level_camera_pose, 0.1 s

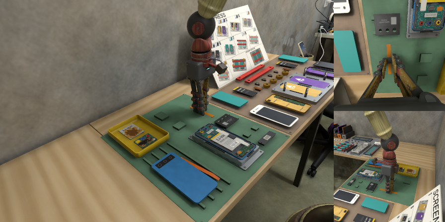R 87 417 690, 0 100 0, -74 0 -67, 17. Camera 437, -5 52 85, 100 9 0
R522604422500600500426500433017

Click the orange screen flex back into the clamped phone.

R522604422500600500426500433010
